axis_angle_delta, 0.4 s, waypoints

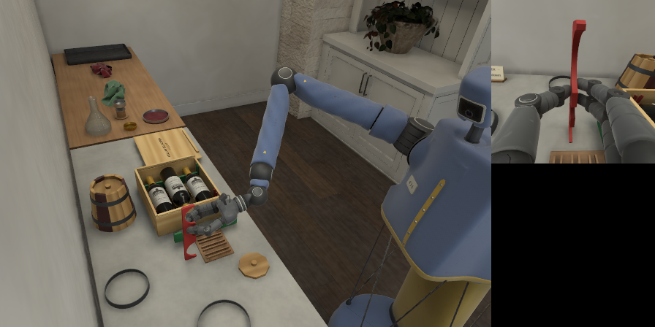R 936 -51 169, 92 29 -25, 30 -95 1, 2, tips 0 -12 176, 15 12 177, -15 13 178. Base. Camera 887 857 1101, -12 -80 -59, -99 11 5

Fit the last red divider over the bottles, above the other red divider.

position: -5.3 -1.9 -2.4; rotation: -0.36 0.93 0.02 28.7; gripper: 0.0; thumb: 0.0 2.9 -1.6; index: 0.0 -2.4 -1.1; middle: 0.0 -2.5 -1.2
base: 0.0 0.0 0.0
